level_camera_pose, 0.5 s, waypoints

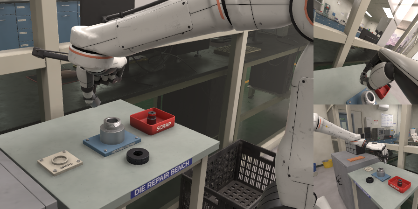R -167 318 862, -15 91 39, 8 -39 92, 6, tips 22 47 177, 22 86 178, 9 63 89, -14 60 80, -31 60 73. Camera 453, 2 37 93, 100 -4 0
R458579466485591539508461592006t500500500i500500500m500500500r500500500l500500500

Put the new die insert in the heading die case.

R470577459461583540554485583000t501517495i503484495m500500501l501500500
